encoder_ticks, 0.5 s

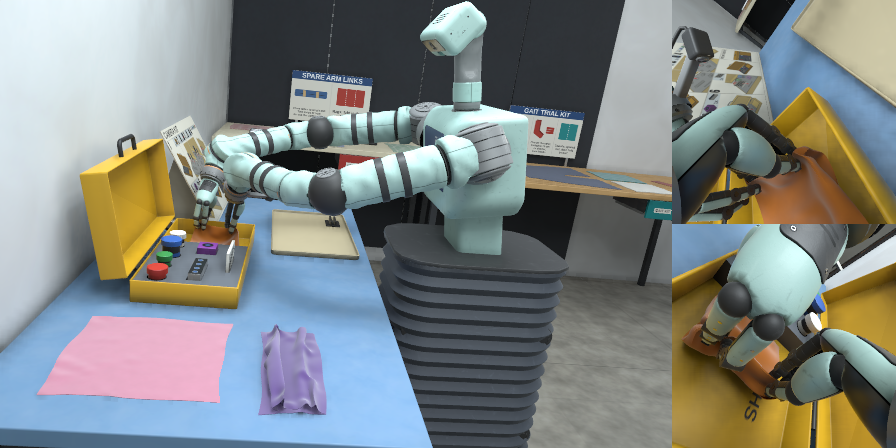R joints 82 33 -76 47 134 -59 -50, 656 -86 55, 13 0 -99, 20 98 3, 0, tips 13 30 105, 19 43 106, 3 42 106. L joints 76 17 -59 60 -119 61 132, 581 -85 53, 12 0 -99, -20 98 -2, 0, tips 12 -32 105, 18 -43 106, 3 -42 105. Torso joints 225. Base. Camera 453 1308 488, -9 -96 -28, -99 7 11
2985,2424,1186,2580,3573,1382,1483,0,13,30,105,19,43,106,3,42,106,2914,2240,1378,2732,695,2747,3547,0,12,-32,105,18,-43,106,3,-42,105,225,0,0,2048

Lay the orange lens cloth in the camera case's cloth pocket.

2972,2439,1171,2558,3621,1372,1433,0,14,48,99,17,33,102,4,36,103,2928,2177,1375,2649,701,2731,3530,0,15,-51,99,17,-32,101,4,-38,103,224,0,0,2048
